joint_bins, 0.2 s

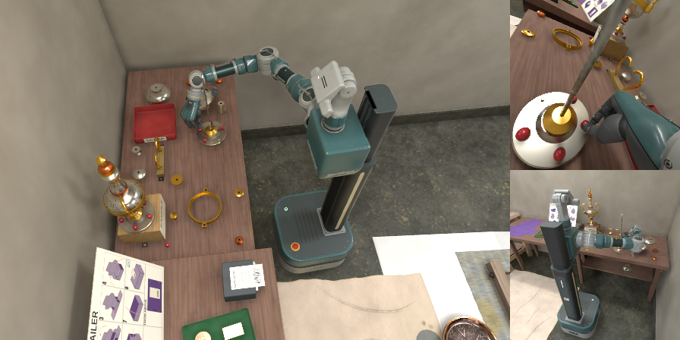R joints 58 70 -64 78 116 -64 -53, 527 -357 762, -9 10 -99, 62 78 2, 0, tips 23 38 125, 17 50 125, 6 44 68, -10 41 61, -21 40 56. Torso joints 552. Base. Camera 458 756 2165, -9 -51 -86, -98 18 0

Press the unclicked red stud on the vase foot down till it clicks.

128 128 128 129 128 128 129 0 128 128 128 128 128 128 128 128 128 128 128 128 128 128 128 128 128 128 128
